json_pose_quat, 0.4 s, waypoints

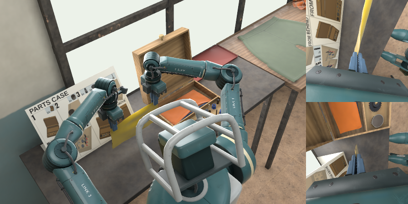R 470 -247 991, -1 0 -100, -100 1 1, 3. L 470 -33 994, -1 0 -100, -100 2 1, 3. Base. Camera -277 349 1907, 57 -45 -69, -65 -76 -5
{"right": {"position": [0.470, -0.247, 0.991], "rotation": [0.005, 0.704, -0.711, -0.003], "gripper": 0.003}, "left": {"position": [0.470, -0.033, 0.994], "rotation": [0.003, 0.701, -0.713, -0.002], "gripper": 0.003}, "base": [0.000, 0.000, 0.000]}

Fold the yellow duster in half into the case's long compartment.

{"right": {"position": [0.473, -0.261, 0.993], "rotation": [0.006, 0.704, -0.711, -0.001], "gripper": 0.005}, "left": {"position": [0.472, -0.046, 0.994], "rotation": [0.002, 0.701, -0.713, 0.000], "gripper": 0.006}}
